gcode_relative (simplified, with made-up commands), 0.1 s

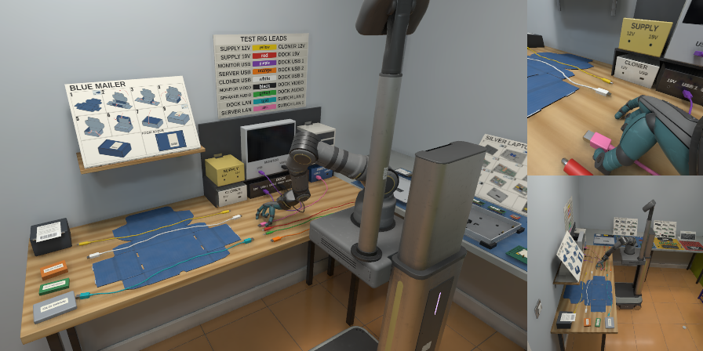R 445 216 5, -3 57 -82, 100 6 0, 38, tips 14 4 101, 13 74 102, 6 36 62. Base. Camera -619 847 753, 79 -47 -40, -52 -86 -1

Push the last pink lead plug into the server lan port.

G91 G1 X0.7 Y1.2 Z-0.8 A0.0 B0.0 C0.0 S25.1
M100 (thumb) 1.0 10.0 0.3
M100 (index) 0.7 -9.0 0.3
M100 (middle) -0.1 0.0 -1.0
